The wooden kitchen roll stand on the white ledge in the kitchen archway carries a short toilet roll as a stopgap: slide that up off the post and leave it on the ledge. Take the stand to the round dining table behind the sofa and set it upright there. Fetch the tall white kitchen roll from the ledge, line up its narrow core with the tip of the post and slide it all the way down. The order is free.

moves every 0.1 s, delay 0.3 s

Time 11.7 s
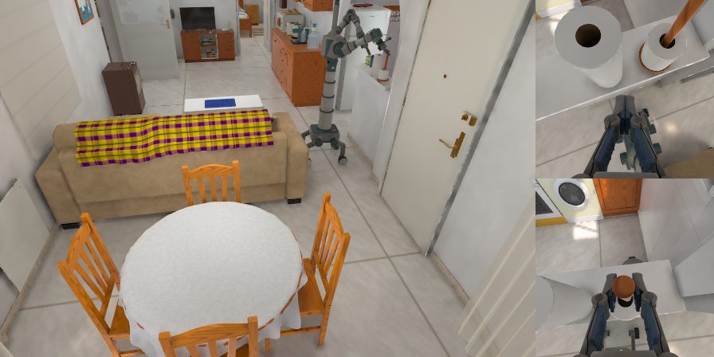C534 R812717999571570506508501400020e746654999 L773726999553584488478500402000e726642999

hold
hold
R498501500500500501525
hold
hold
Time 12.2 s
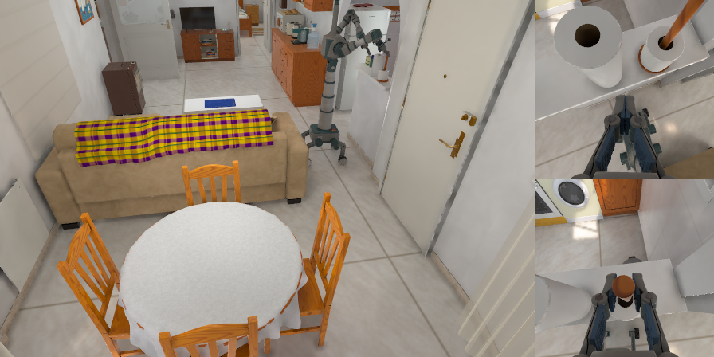C534 R812718999571570506508501400020e747655999 L773726999553584488478500402000e726642999

hold
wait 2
R498498500
R493497500
R485496499 L499499500
R471495496 L500501497500498500500
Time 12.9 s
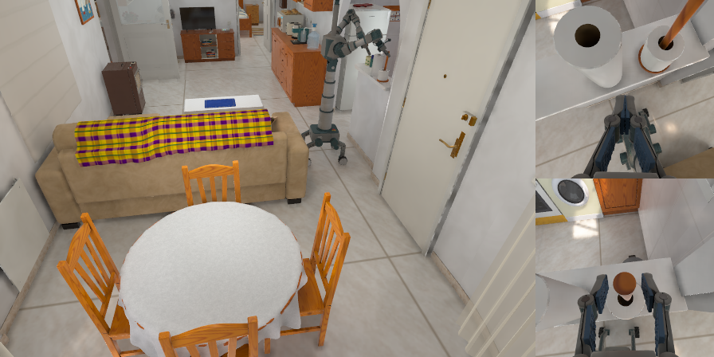C534 R812719999570571506508501400045e747655999 L773726999553584488478500402000e726642999

R462497493499499501486 L503505492500496499500
R467510483499497504500e489501481 L507511484501492499500
R478526472499494507472 L512517477500488500500
R488535466499493508500 L516522470500486500500
R495538465499492509491 L517524468500485500500
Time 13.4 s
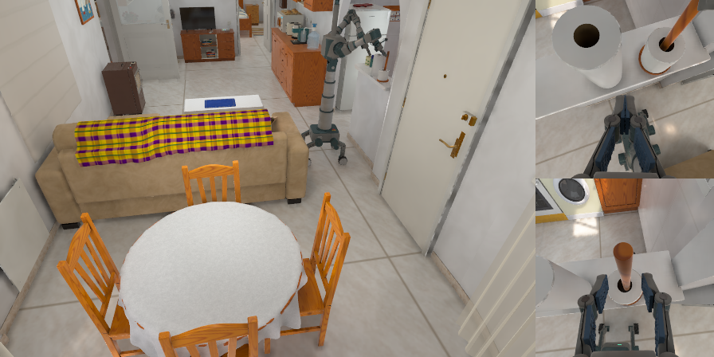C534 R799718999570571507510500400040e742653999 L774728999554584491483500401000e730642999

R497536468498492509500e493534468 L516522470500486500500
R496531472498493507491e493536471 L513518475500488499500
R496522481499496505500e494526480 L507512484500491499500
R497512490499498503500 L503507492499495499500
R497504499499499502500 L501502499499498500500
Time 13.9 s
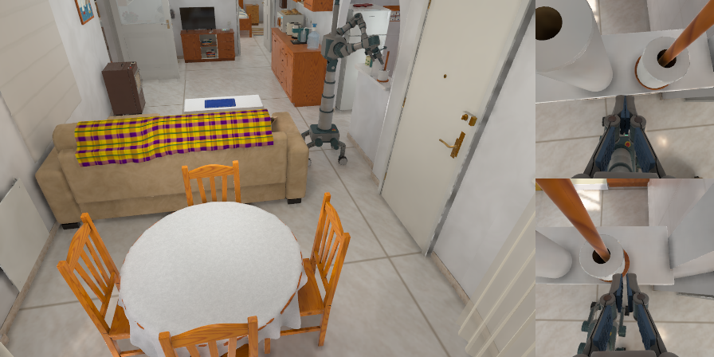C534 R794738999556581514523500403003e737669999 L783740999554584506509501400000e743650999

R498500503
R499498503
hold
hold
hold
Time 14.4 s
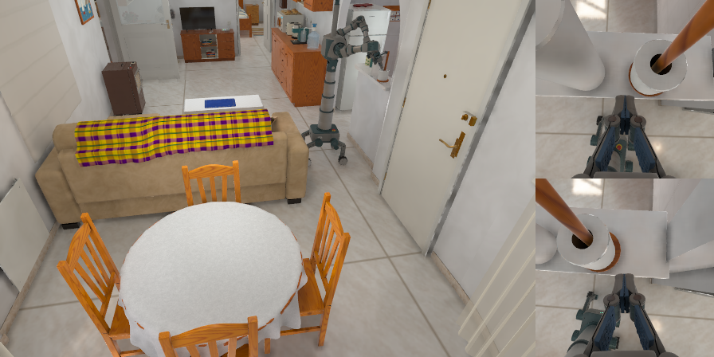C534 R794743999552584515527500404000e736673999 L785743999553584509516501401000e744652999

R499499499 L498499499
R499499499 L498499499
hold
L499498501
hold
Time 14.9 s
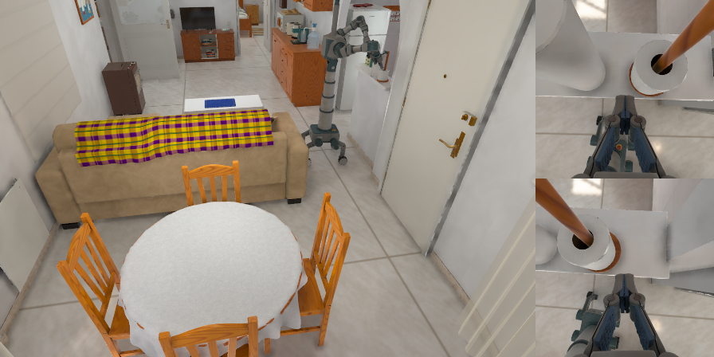C534 R794743999552584515526500404000e735673999 L785744999553584509516501401000e744652999

hold
R502502503500500498500 L501502502500500498500
R507508504501499497500 L505508503500500497500
R514516507502500495500 L512517505501500495500e506510490
R521523509502500493500 L519524507501500493500
R524528511502500492500 L522528507501500491500
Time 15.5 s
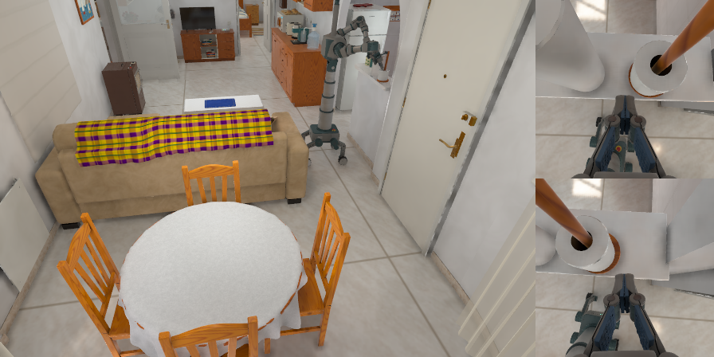C534 R795745999554583515527500404000e737674999 L786745999555583509516500401000e745653999

R525529512503500491500 L523529507502500491500
R522525511503500492500 L521525506501500492500e515533497
R517520510502500494500 L518520503501500494500e514534503
R512514509501500496500 L514514502500500496500e511530504
R507509509501500497500 L510509499500500497500e508524504
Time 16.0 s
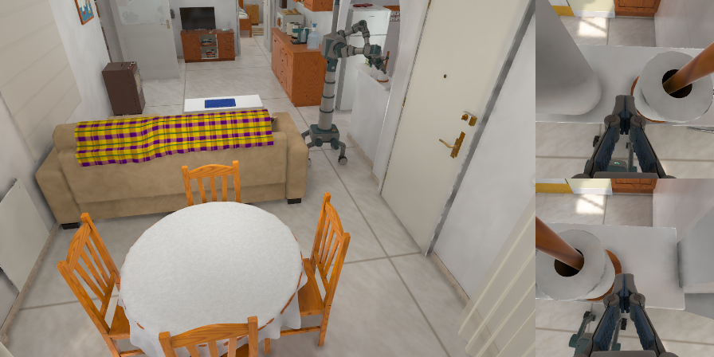C534 R808760999565574518527500404000e746685999 L799760999566574512517501401000e751665999

R502503510 L506503496e505516500
R498500510 L502500493e503511495
R497498509 L500499492e501506492
R495498512 L500499490
L500499490
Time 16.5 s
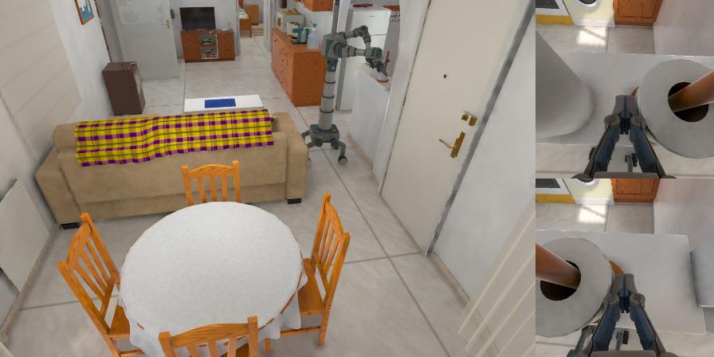C534 R813765999568571518526500403000e750690999 L804765999569571513518501402000e755675999

hold
hold
hold
R498492507 L500493493
R500485505 L502485493
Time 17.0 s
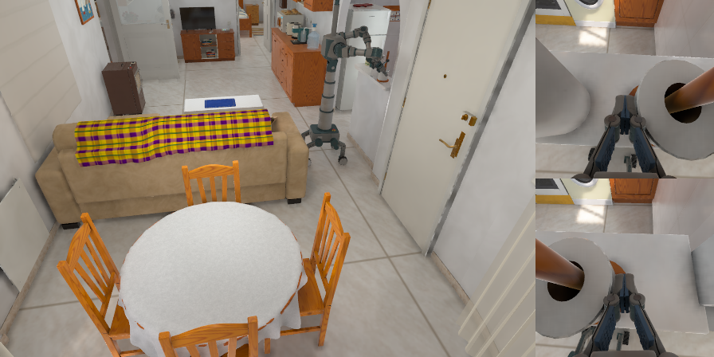C534 R813765999568571518525500403000e750691999 L805765999569571513518501402000e755676999

R500475505e498482501 L502474493
R498466505 L501466494
R497455506 L499456495
R497447507500498500500 L498448495
R496444507 L498444496
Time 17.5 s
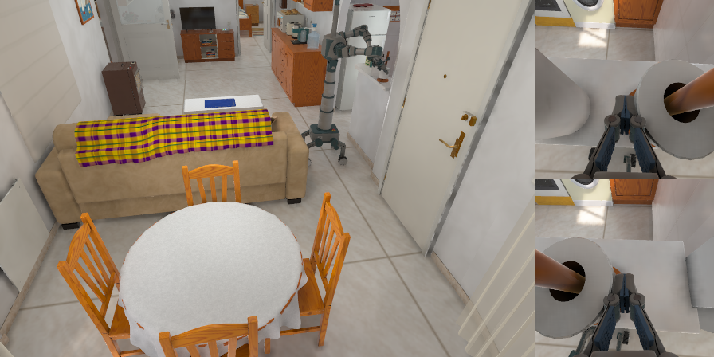C534 R814757999568571518525500403000e749684999 L806757999569571513518501402000e753670999

R496444507 L498443496
R497444507e489472501 L498443496
R497443506e488472502 L499443495
R497443507e489475503 L499443496
R497444507 L498444496
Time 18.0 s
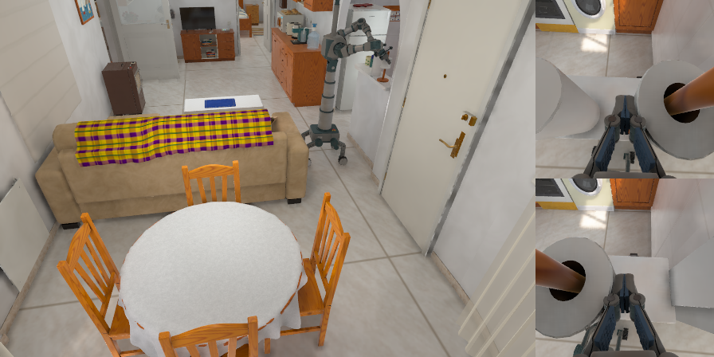C534 R814728999568571518526500403000e742669999 L806728999569571513518501402000e746655999

R496443507 L498443496
R496443508 L498443497
R496445511 L497445500
R495449518500498499500e497479515 L495449506499501500500
R493465535500496499500e504480525 L492465523499499500500
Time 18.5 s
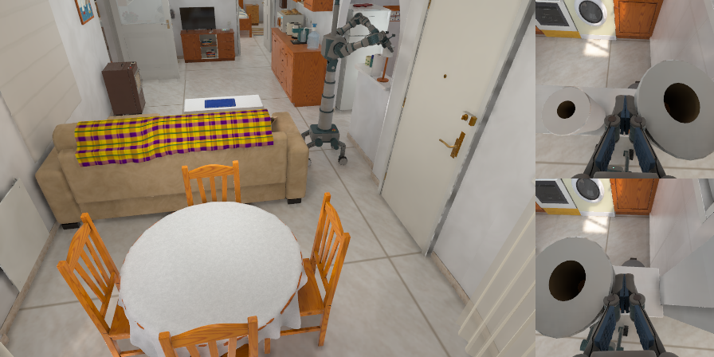C534 R814699999568571518526500403000e736657999 L806699999569571513518501402000e738644999

R491483552500495499500e512484533 L490483540499498500500e486492531
R490495561500495499500e516487538 L489495549499498500500
R489499563500495500500e516489539 L488499552499497500500
R489501561500495500500e515492540 L488500550499497500500
R488501559501494499500e514494541 L488500549499497500500
